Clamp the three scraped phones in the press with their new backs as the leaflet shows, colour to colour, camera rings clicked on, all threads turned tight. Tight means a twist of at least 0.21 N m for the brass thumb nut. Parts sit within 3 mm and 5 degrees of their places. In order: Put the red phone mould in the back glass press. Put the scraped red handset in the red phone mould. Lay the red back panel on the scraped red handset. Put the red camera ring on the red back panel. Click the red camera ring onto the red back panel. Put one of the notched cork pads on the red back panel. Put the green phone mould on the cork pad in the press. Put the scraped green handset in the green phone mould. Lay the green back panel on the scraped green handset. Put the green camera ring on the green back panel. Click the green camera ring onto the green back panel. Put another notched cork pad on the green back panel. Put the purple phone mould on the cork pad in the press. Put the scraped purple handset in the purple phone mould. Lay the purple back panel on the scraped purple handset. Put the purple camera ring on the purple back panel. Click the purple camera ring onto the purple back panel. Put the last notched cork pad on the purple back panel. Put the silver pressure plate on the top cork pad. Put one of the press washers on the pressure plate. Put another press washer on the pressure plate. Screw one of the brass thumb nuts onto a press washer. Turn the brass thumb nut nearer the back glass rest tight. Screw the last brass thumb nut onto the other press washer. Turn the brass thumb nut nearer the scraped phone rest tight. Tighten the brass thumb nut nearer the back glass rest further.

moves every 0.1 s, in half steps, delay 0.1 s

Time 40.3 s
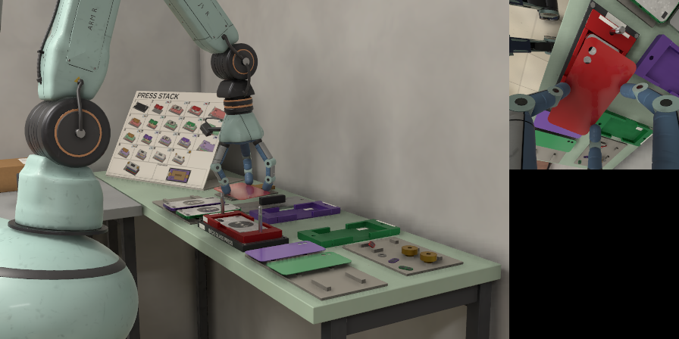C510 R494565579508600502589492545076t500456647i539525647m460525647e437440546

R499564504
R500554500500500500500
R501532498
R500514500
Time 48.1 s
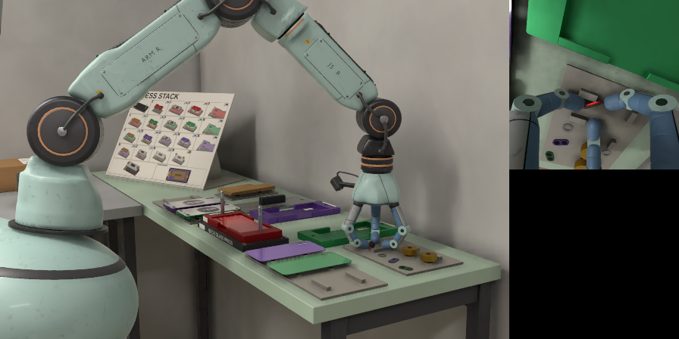C510 R556591551499600500594501534027t500479633i519511633m481511632e490472547

Rt500502499i497498498m503499499
Rt500499500i499500500m500501500
Rt500501499i497498499m503498499
Rt500503498i495497497m505497497
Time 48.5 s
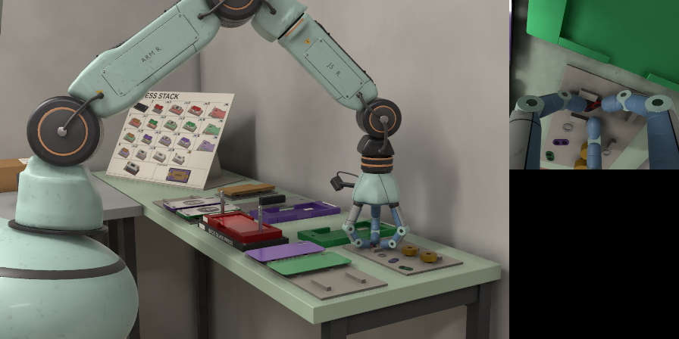C510 R556591551499600500594501534023t500481632i517510632m483510632e490472547

Ri495497497
Rt500500501i500500501m500500501
Ri503502503m497502503
hold
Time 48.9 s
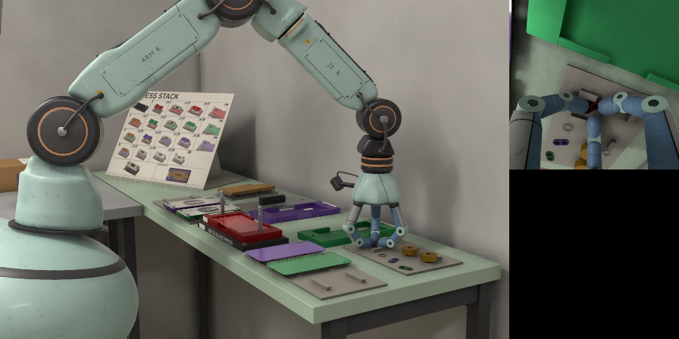C510 R556591551499600500594501534017t500483631i513508631m486508631e490472547

Rm498501501
hold
hold
R500492500
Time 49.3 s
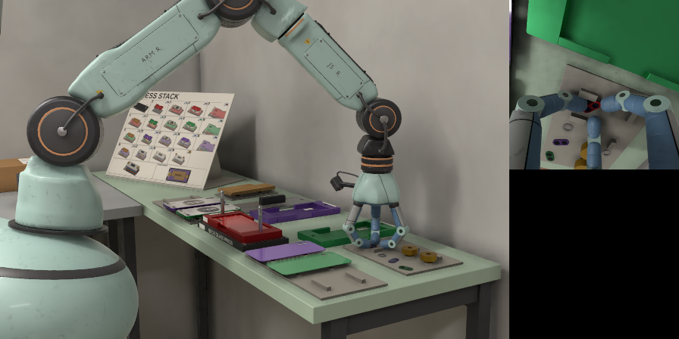C510 R556591551499600500594501534021t500482632i516509633m484509632e490472547

R500482500
R500472500
R500470500
R500480500
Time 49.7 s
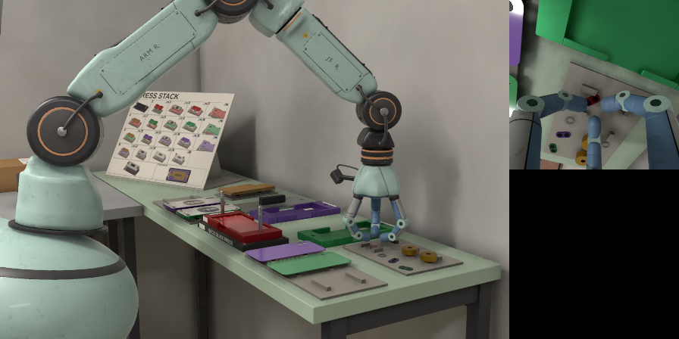C510 R556587551499600500594501534021t500482632i516509633m484510632e489470547

hold
hold
hold
R503504499501502496500t500493500i506503500m495503500
R505508498502502494500
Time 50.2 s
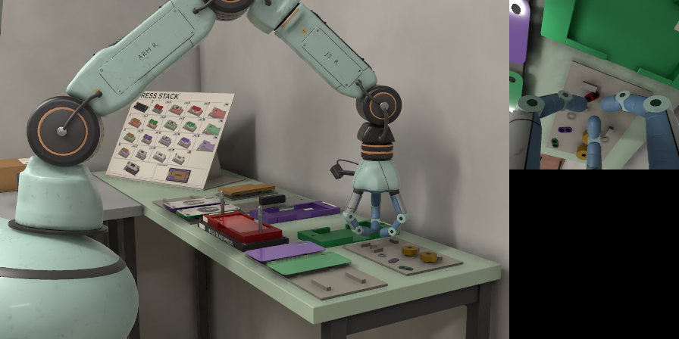C510 R556585551499600499594501534021t500482632i516509633m484510632e488469547

R505510498502504494500t500495500i505503500
R505512498502504494500m498501500
R503512497
R501512498501502498500
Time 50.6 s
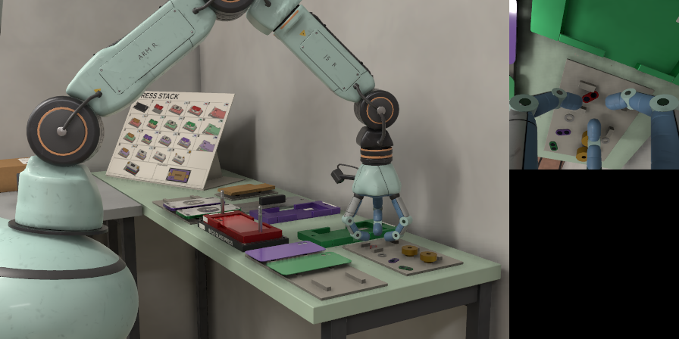C510 R557587551503600501595497531034t500475633i521512633m479512632e488469546

R500512500501502498500
R499512502
R500512500
R500512500
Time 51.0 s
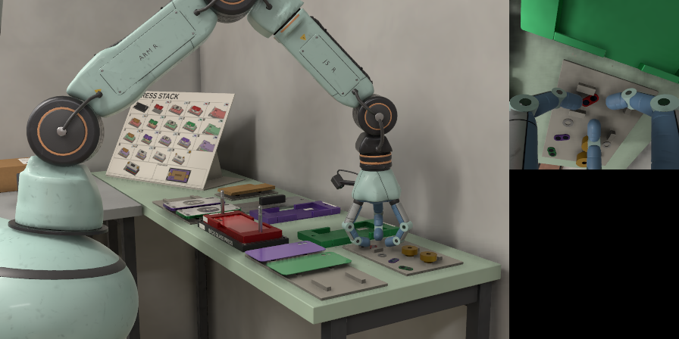C510 R557590551504600501595496530034t500475633i522513633m479512632e489470546

hold
R500502500
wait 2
R506500502
R509500503
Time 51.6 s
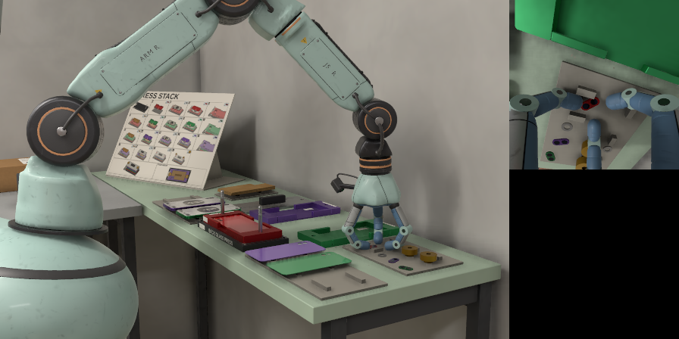C510 R557591551504600501595496530034t500475632i522513633m479512632e490471546

R511502504
R511502504t500500501
R508500503
hold
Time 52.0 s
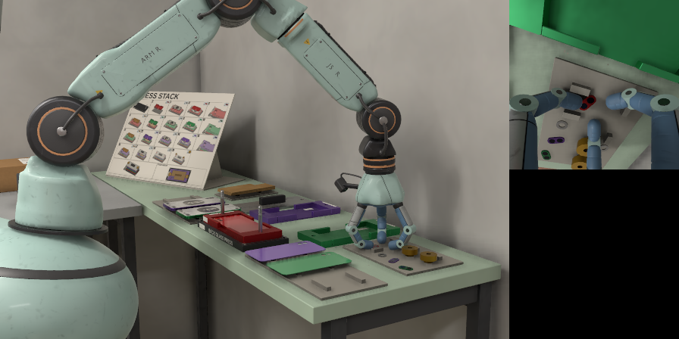C510 R559591551504600501595496530034t500475632i522513633m479512632e491472547

R502500501
R500498500
R498490499
R496484499t500500499
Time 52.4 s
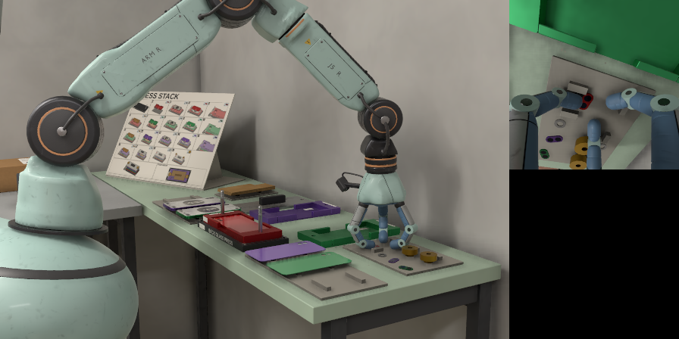C510 R560591551504600501595496530034t500475633i522513633m479512633e491472547

R496488499
hold
hold
hold
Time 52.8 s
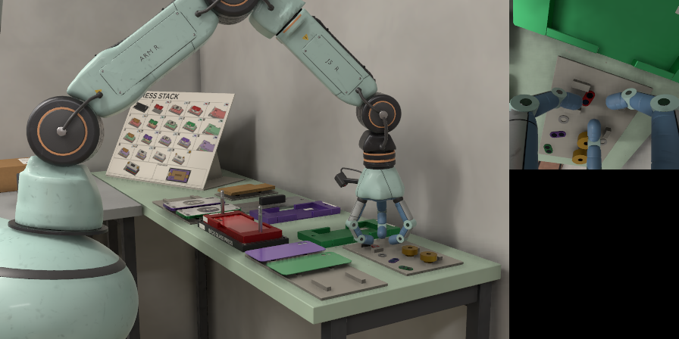C510 R559589551504600501595496530034t500475632i522513633m479512632e489471546

R496490501499500504500t500505500i495497500m504497500
R489482500497500509500
R489486500m504498500
R496494501499500504500t500499500i499499499m501500500
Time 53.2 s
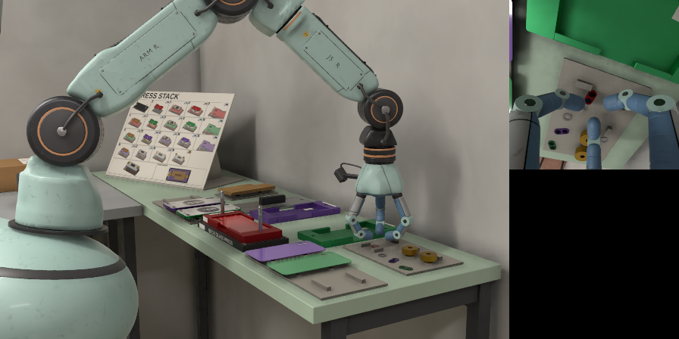C510 R558587551501600500595499530027t500479632i519511633m481511633e489470547

Rt500504497i492495495m508496495
Rt500502500i499499500m501499500
Rt500505498i493496496m507496496
Rt500498502i502501502m498501502
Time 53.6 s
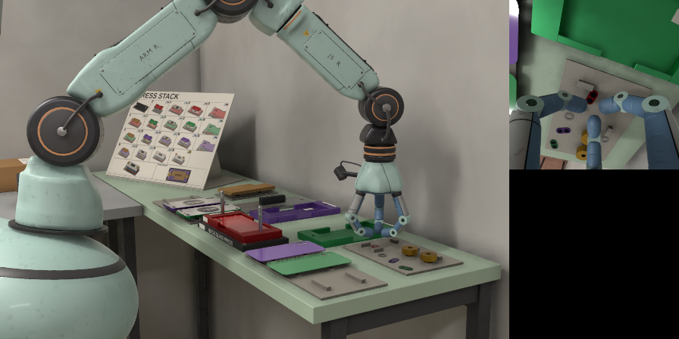C510 R558586551500600500595501530018t500482631i514508631m486508631e489470547

R500504500t500499501i503502502
R500516500
R500526500
R500526500
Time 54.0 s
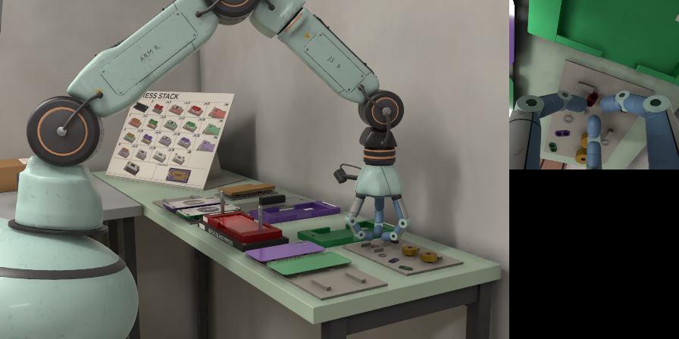C510 R558588551499600500595501530020t500481632i516509632m485509632e489471547

R500520500
R500512500
hold
hold
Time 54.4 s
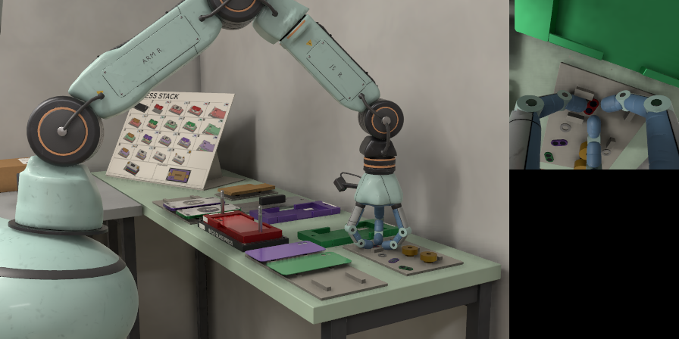C510 R558592551500600500595501530021t500481632i516509632m485509632e491473547

Rt500505500i496498500m504498500
hold
Rt500505500
Rt500500499
Rt500503498i495497497m504497497
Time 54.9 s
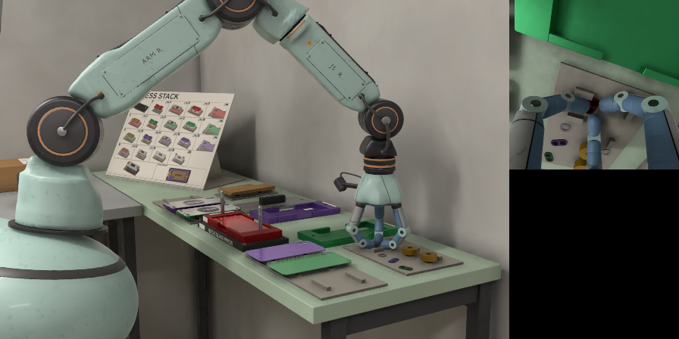C510 R558592551500600500595500530015t500485632i514508632m487508632e491473547

Rt500505496i492495494m508495494
R501498498i491495494m509495494
R501490498t500506496
R500480500
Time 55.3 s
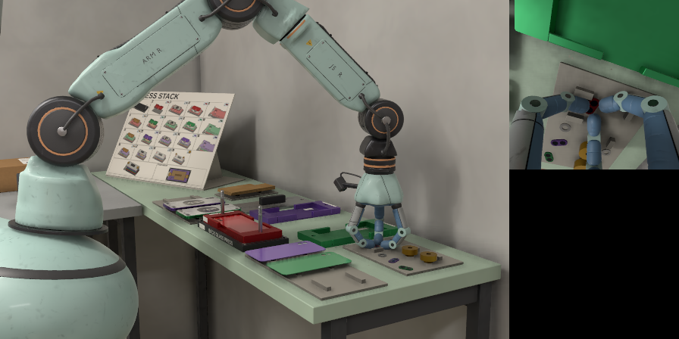C510 R558591551500600500595501530015t500485632i514508632m487507632e491473547

R500472500
R500476500
hold
hold
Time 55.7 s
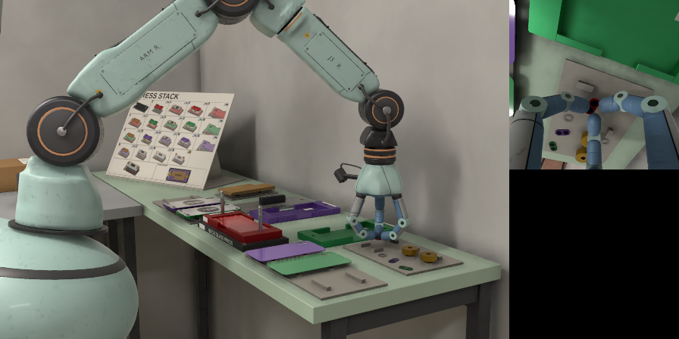C510 R558587551500600500595500530015t500485632i514508632m487507632e489471547

hold
R482482508501488503500
R464462517501474503500
R457454521500460500500
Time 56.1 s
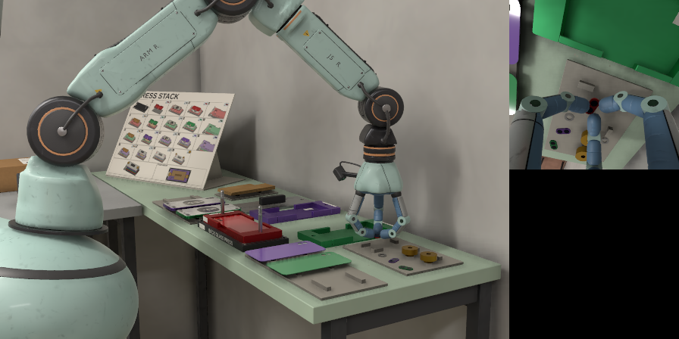C510 R556585552499600500594501534015t500485632i514508632m487507632e488469547

R457456521499448502500
R457460521499444502500
R459464519499444502500
R457470521499444504500
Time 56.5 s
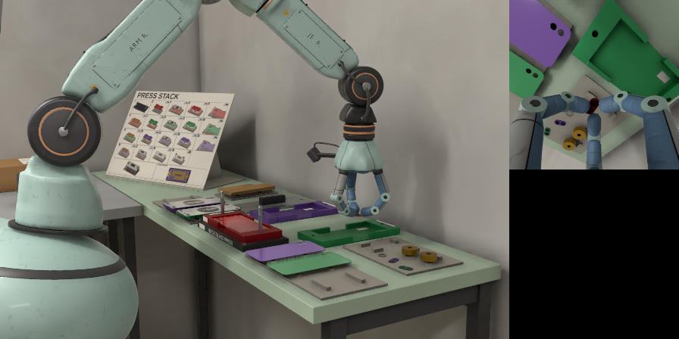C510 R548576556498600500580502560015t500485632i514508632m487507632e479461548

R458476521501444504500
R459480519501444503500
R457484519501444503500
R457488521501444503500
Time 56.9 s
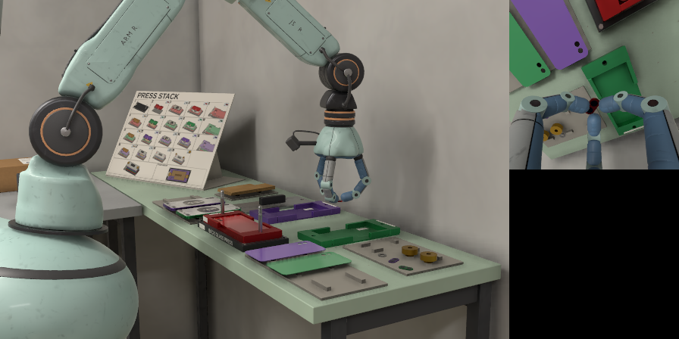C510 R538570561497600499543502590015t500485632i514508632m487507632e471455550

R458492521501444504500
R459496519501444504500
R457498519501444503500
R457500519501444503500
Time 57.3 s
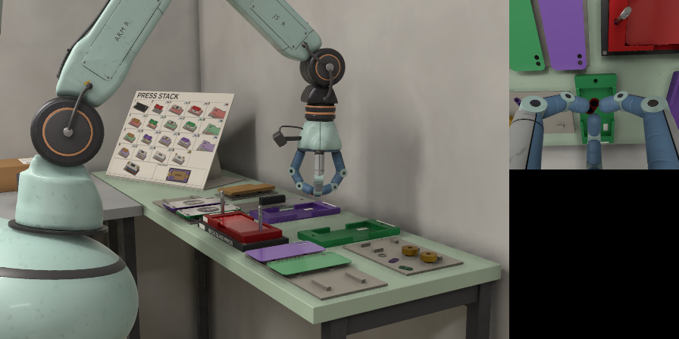C510 R528568565496600498501502600015t500485632i514508632m487507632e464451551

R458500521503444503500
R458500521502444505500
R459500519501444504500
R459500519501444503500
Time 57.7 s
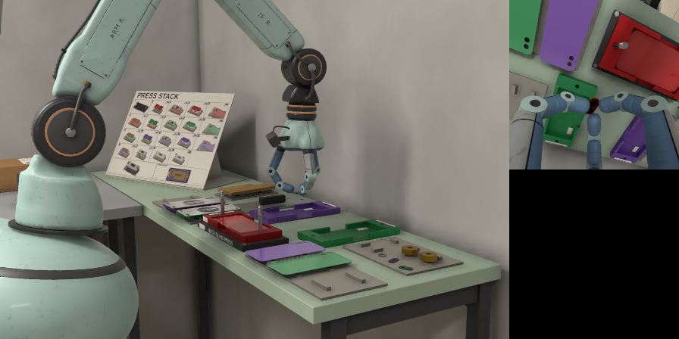C510 R519568569494600497460500591015t500485632i514508632m487507632e459449552

R459500519503444503500
R459500519503444503500
R457500521503444503500
R457500521502444505500
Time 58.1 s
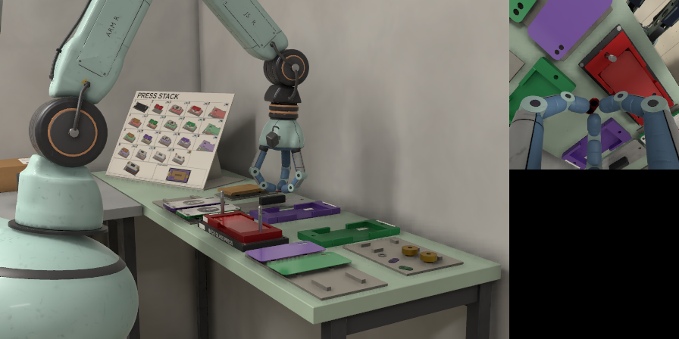C510 R510568574494600496425498566015t500485632i514508632m487507632e454446552

R457500521502444505500
R457500521504446506500
R454500522505446504500
R452500521505446504500
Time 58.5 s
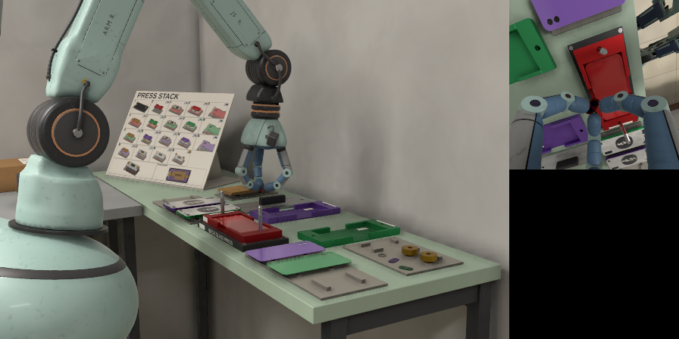C510 R500568578492600495405494529015t500485632i514508632m487507632e450445552

R451500523504444506500
R446500525504444506500
R446500525505446504500
R449506524505450504500
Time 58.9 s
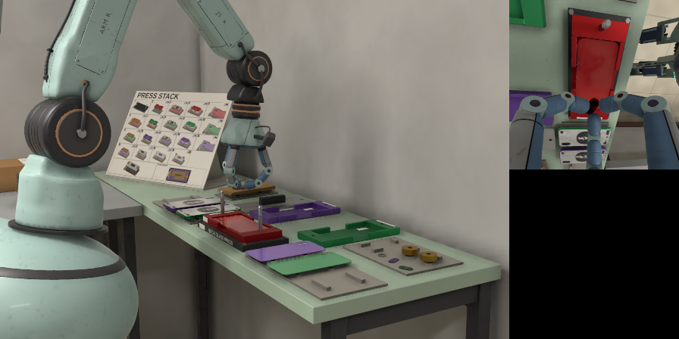C510 R489568583491599495401490487015t500485632i514508632m487507632e445443552

R452514521503456503500
R467528516501470503500
R480542510501484503500m508494494
R492550506
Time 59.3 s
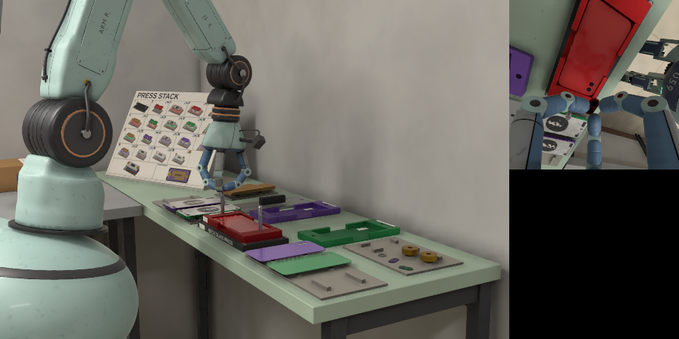C510 R480571588491599494411489456015t500485632i514508632m487508632e443443554

R497550501
R500532500
R500514500
hold
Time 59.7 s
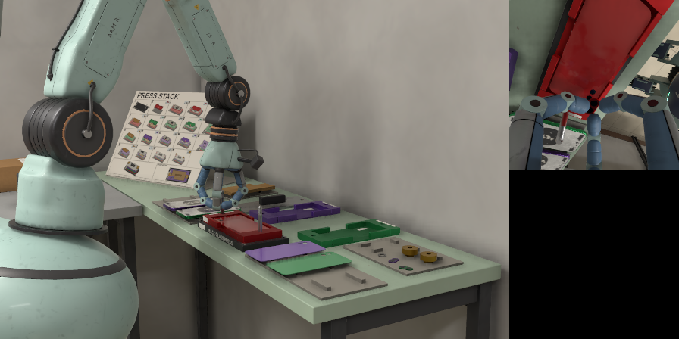C510 R478580588490599494412488454015t500485632i514508632m487507632e448446559

hold
hold
R501510498
R501522496
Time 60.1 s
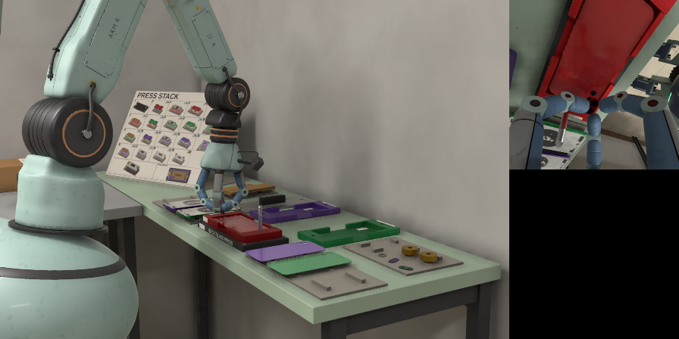C510 R478581588490599494412488454015t500485632i514508632m487507632e449447559

R501522498
R500516500
hold
R500502500
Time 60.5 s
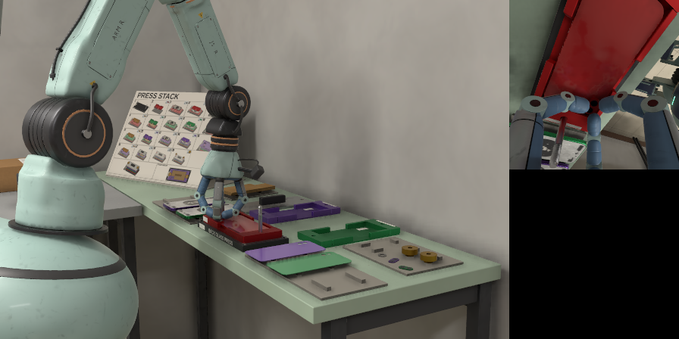C510 R478585588490599494412488454015t500485632i514508632m487507632e451449562

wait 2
Rt500503498i496497497m504497497
Rt500500499i499500500m501500500
Rt500498500i502501500m498501500
Rt500498500
hold
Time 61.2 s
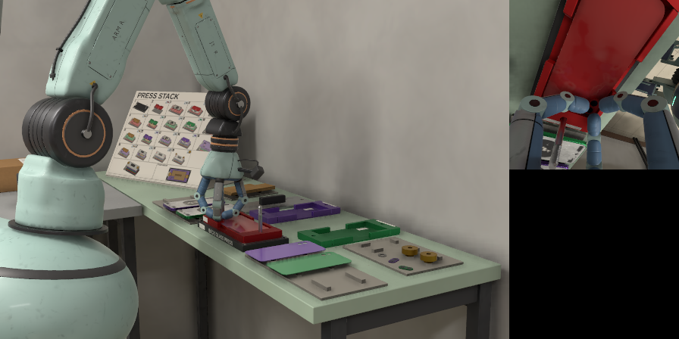C510 R478586588490599494412488454015t500484632i514508632m487507632e451449562

Rm498501500
R502496501502500494500
R504486501508500484500
R502484501510500483500
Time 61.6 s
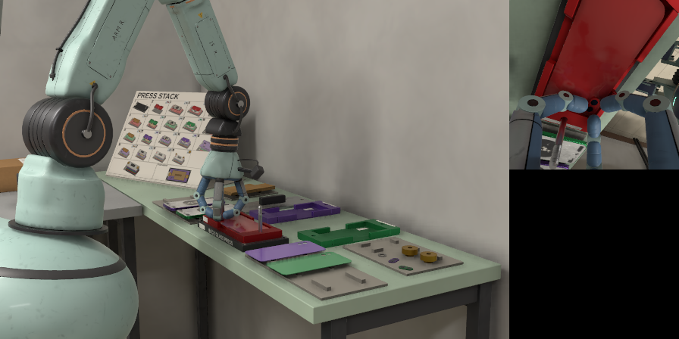C510 R479585588491600495412490454019t500483632i515509632m485509632e451448561

R500490500506500489500
R500498500
hold
hold
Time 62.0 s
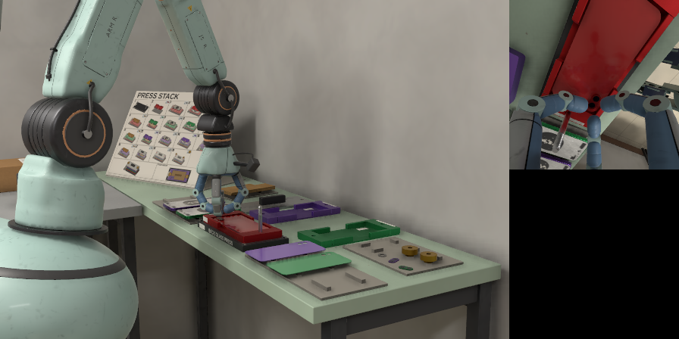C510 R479583588500600500411500454020t500483632i515509632m484509632e447446558

hold
hold
R501502498
hold
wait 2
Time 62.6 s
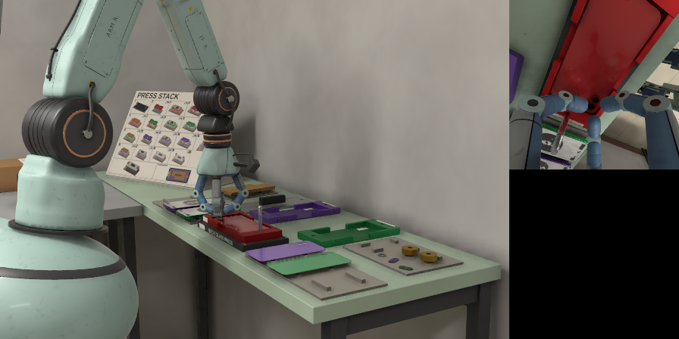C510 R479583588500600500411500454020t500483632i515509632m484509632e447446558

Rt500505500i496498500m504498500
hold
Ri496498500m504498500
Rt500504500i496498500m504498500
Ri496498500m504498500
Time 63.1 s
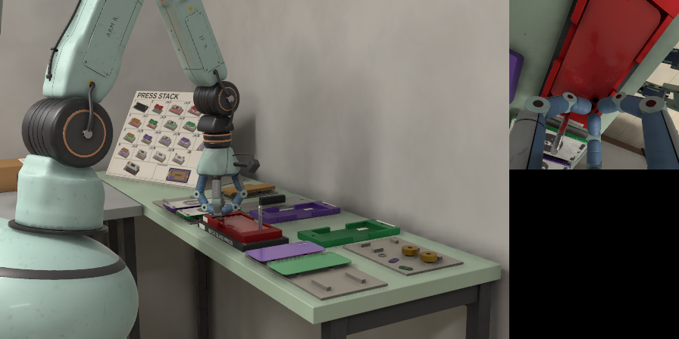C510 R479583588500600500411500454012t500487632i512507633m488507633e447446558

Rt500504500i496498500m504497500
Rt500504501i496497500m504497500
Rt500504501i496497500m504497500
Rt500502500i498499500m503499500
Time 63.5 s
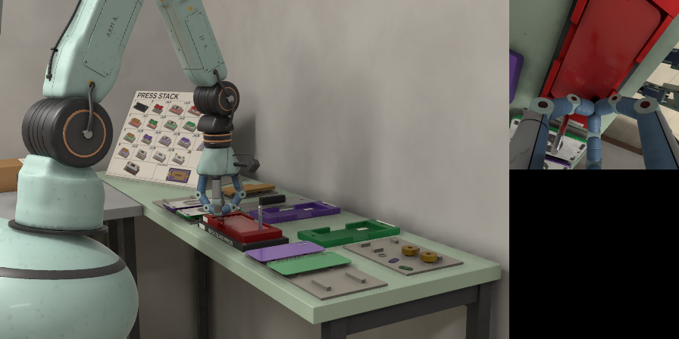C510 R479583588500600500411500454002t500492632i508505633m492504633e447446558

Rt500503498i496498497m504498497
R500502500i495497497m505498497
R500508500t500503498
R500512500i496497497
R502514501
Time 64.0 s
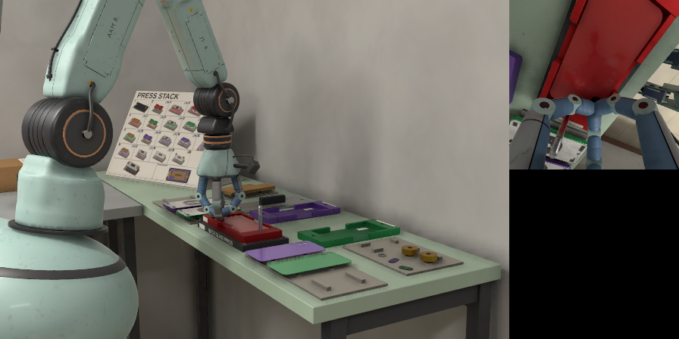C510 R479584588500600500411500454000t500493633i507504634m493504634e447446559

R500510500
R500506500m504497497
Rt500511492i485492488m514492488
Rt500518484i476487475m524486475
Rt500522479i472484466m528484466
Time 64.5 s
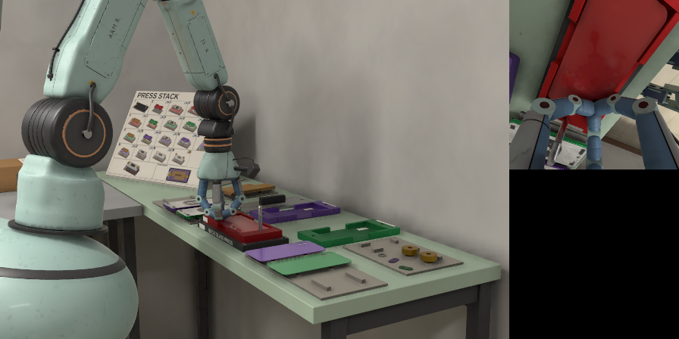C510 R479586588500600500411500454000t500494632i507503633m493504633e448447560

R500508500t500521481i473484468m527484468
R500514500t500521481
R500522500
R500530500
